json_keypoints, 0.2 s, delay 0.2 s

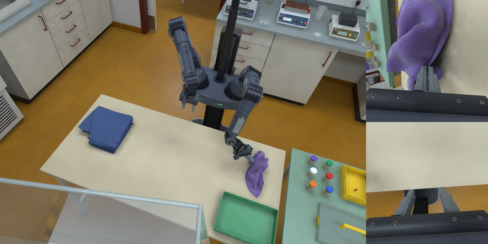R 382 -106 233, 0 -1 -100, 1 -100 1, 50. L 475 357 40, 1 74 -67, -1 -67 -74, 2. Base. Camera 1422 170 1410, -61 -18 -77, -33 94 5
{"right": {"points": [382.3, -105.0, 353.3, 381.8, -70.7, 233.1, 382.4, -140.7, 233.6]}, "left": {"points": [474.2, 268.0, 120.5, 475.1, 349.6, 31.8, 475.4, 364.6, 48.5]}, "base": [0.0, 0.0, 0.000]}

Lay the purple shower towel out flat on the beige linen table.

{"right": {"points": [382.4, -105.1, 353.3, 381.9, -70.8, 233.1, 382.4, -140.8, 233.6]}, "left": {"points": [475.3, 272.2, 155.9, 476.2, 348.1, 62.4, 476.4, 362.5, 76.2]}, "base": [0.0, 0.1, 0.000]}
